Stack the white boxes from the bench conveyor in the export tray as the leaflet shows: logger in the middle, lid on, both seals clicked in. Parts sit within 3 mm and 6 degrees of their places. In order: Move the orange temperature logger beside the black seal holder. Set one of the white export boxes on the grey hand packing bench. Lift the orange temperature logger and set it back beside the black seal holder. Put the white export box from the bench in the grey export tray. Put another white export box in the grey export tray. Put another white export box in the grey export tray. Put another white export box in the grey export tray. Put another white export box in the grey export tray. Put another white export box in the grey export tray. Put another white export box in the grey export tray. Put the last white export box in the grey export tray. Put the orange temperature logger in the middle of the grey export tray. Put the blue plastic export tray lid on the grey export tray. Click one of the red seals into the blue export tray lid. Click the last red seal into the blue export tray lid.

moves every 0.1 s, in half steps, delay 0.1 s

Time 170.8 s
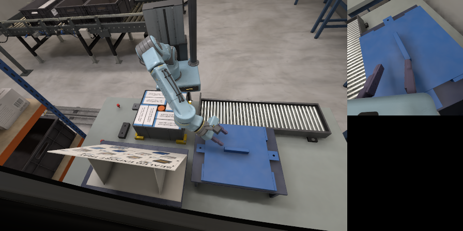C554 R535659323575555464457500410048e463598411

R531498474501468503500
R526500478501474503500
R519500483499480502500
R513500489500488500500
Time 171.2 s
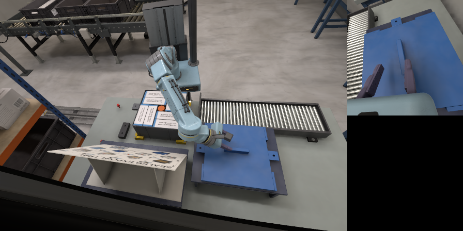C554 R542658318580557482478500403048e471610402

R508498493500492500500
R505500496500494500500
hold
hold
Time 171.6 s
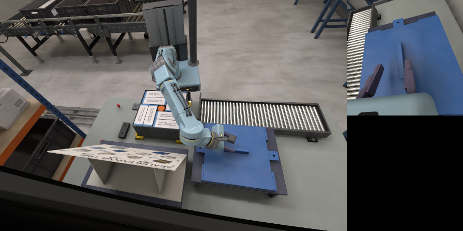C554 R543658317581557487484500401048e474616400

hold
hold
R515514502500500500486
R529526505
R530532504
